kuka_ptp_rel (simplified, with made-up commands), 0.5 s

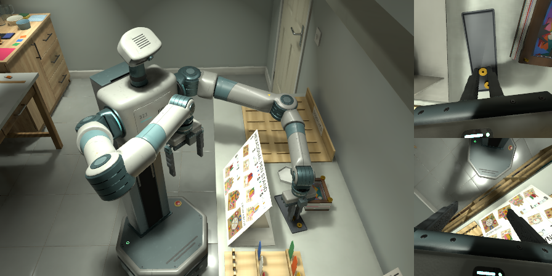R joints 112 22 -83 132 -64 87 -69, 359 -45 337, 0 0 -100, 0 100 0, 128. L joints 79 34 -95 79 82 -77 17, 691 243 24, 0 0 -100, 49 87 0, 20. Torso joints 743. Base. Camera 1036 -586 1227, -54 52 -67, 71 71 -3

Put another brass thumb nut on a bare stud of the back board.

L: PTP_REL {A1 1.91, A2 0.67, A3 1.04, A4 1.46, A5 1.11, A6 -2.43, A7 0.37}
L: GRIP(17.4)
